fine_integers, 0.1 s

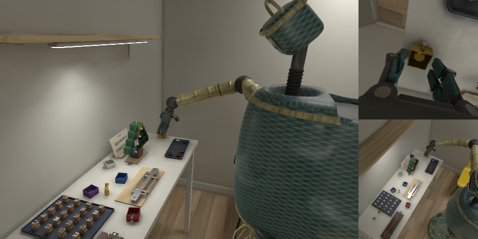R 805 -587 51, 31 2 -95, -9 100 0, 58. Base. Camera 106 847 722, 35 -87 -34, -92 -38 3
80543,-58733,5135,-1268,28185,142,5841,0,0,0

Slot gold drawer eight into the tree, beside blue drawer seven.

78245,-58983,3940,-1279,28154,149,5842,3,1,2
